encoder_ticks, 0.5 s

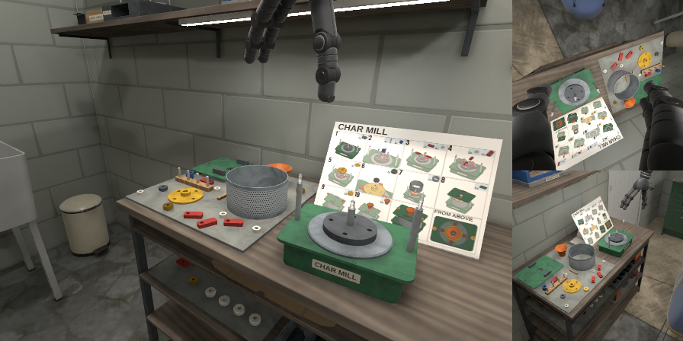R joints 5 117 11 130 -65 32 83, 532 -445 430, 18 22 -96, 47 84 28, 152, tips 0 -92 177, 15 90 178, -15 90 178. Torso joints 734. Base. Camera 75 -618 433, 84 42 -35, 45 -89 1
2108,3381,2172,3528,1313,2407,2988,152,0,-92,177,15,90,178,-15,90,178,734,0,0,2048

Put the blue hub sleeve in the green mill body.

2221,3329,2058,3545,1337,2408,3014,152,0,-92,177,15,90,178,-15,90,178,734,0,0,2048
